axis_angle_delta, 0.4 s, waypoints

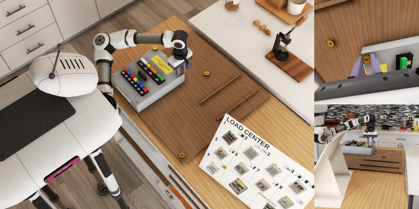R 683 17 94, 1 0 -100, -100 0 -1, 23. Base. Camera -8 -806 1476, 30 45 -84, 78 -62 -6

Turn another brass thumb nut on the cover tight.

position: 0.0 0.0 0.0; rotation: 0.01 0.01 -1.00 55.7; gripper: 0.0
base: 0.0 0.0 0.0
